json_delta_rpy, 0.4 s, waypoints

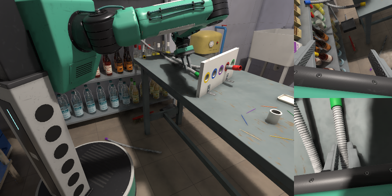R 570 -435 834, -25 -40 -88, -70 70 -13, 18. L 560 344 1151, 58 -45 -68, -81 -43 -40, 110. Camera -357 -623 1148, 77 40 -50, 44 -90 -3

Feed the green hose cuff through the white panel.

{"right": {"position": {"x": 11.5, "y": -11.9, "z": 83.0}, "rotation": {"roll": 0.6, "pitch": 0.7, "yaw": 2.3}, "grip": 0.00}, "left": {"position": {"x": -0.7, "y": 0.1, "z": 0.3}, "rotation": {"roll": 0.0, "pitch": -0.1, "yaw": 0.0}}}
